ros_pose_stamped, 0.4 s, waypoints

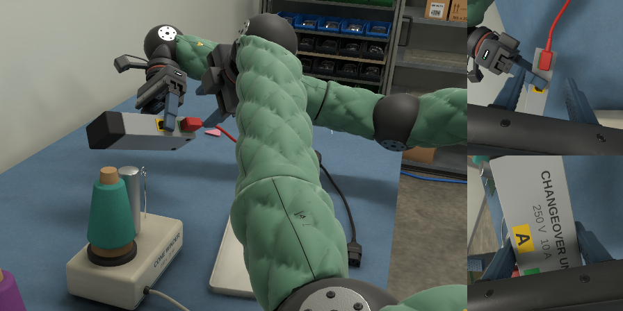R 948 -359 142, -16 78 -60, 69 -35 -64, 71. L 848 -335 214, 52 -52 -68, -38 57 -73, 52. Camera 646 565 529, 15 -90 -40, -98 -19 5
right_pose: {position: {x: 0.9476, y: -0.3587, z: 0.1422}, orientation: {x: -0.816, y: -0.370, z: -0.098, w: 0.434}}
right_gripper: {position: 0.0713}
left_pose: {position: {x: 0.8476, y: -0.3346, z: 0.2143}, orientation: {x: -0.294, y: 0.868, z: -0.358, w: 0.180}}
left_gripper: {position: 0.0518}

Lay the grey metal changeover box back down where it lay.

right_pose: {position: {x: 0.9475, y: -0.3594, z: 0.1433}, orientation: {x: -0.815, y: -0.370, z: -0.098, w: 0.435}}
right_gripper: {position: 0.0611}
left_pose: {position: {x: 0.8468, y: -0.3356, z: 0.2149}, orientation: {x: -0.294, y: 0.867, z: -0.358, w: 0.180}}
